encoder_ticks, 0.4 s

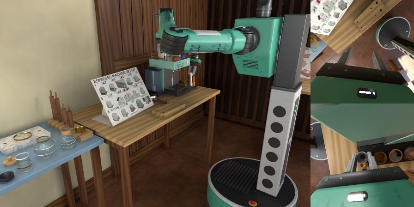R joints 77 47 -92 78 -73 65 113, 665 -272 143, -1 42 -91, 100 1 -1, 32. L joints 100 72 -80 121 103 -104 1, 453 361 406, 1 0 -100, -76 -65 -1, 64. Torso joints 668. Base. Camera -387 1460 628, 60 -72 -35, -77 -64 -2
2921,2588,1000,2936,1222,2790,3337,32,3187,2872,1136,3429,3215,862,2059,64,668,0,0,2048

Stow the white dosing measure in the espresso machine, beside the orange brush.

2912,2585,999,2930,1220,2782,3331,22,3187,2872,1136,3429,3214,862,2059,64,668,0,0,2048
